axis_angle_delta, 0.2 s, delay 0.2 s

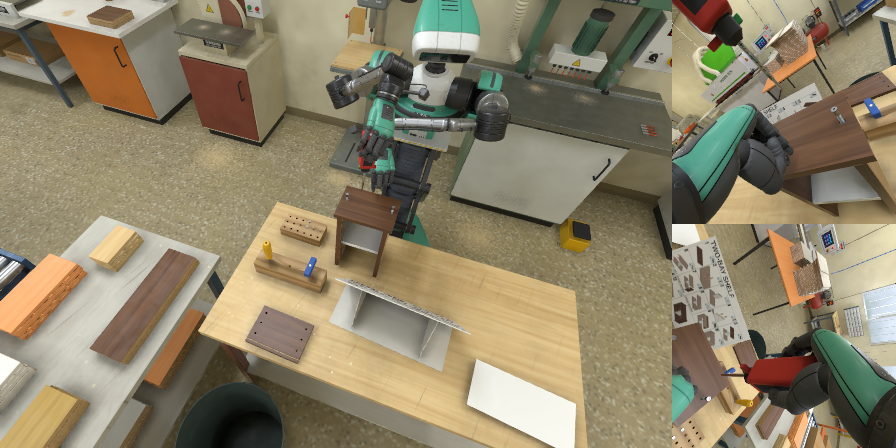R 586 -96 579, 17 -38 -91, 91 41 0, 37, tips 15 19 124, 21 72 126, 4 72 125, -13 69 122, -28 68 109. L 514 -75 363, 29 7 -95, -92 -24 -30, 0, tips 21 -44 80, 17 -47 124, 6 -44 75, -10 -40 66, -22 -39 60. Base. Camera 1312 44 1209, -58 -18 -80, -33 94 3

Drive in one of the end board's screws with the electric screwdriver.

right position: -1.9 8.0 -0.1; rotation: -0.03 0.00 -1.00 17.6; gripper: 2.3; thumb: 0.0 1.4 -0.3; index: -0.1 -0.7 -0.2; middle: 0.0 -0.4 -0.1; ring: 0.0 -0.1 0.0; little: 0.0 0.0 0.0
left position: -0.1 0.0 0.0; thumb: 0.1 -0.1 0.0; index: 0.0 -0.1 0.1; middle: 0.0 0.0 0.0; ring: 0.0 0.0 0.0; little: 0.0 0.0 0.0
base: 0.0 0.0 0.0
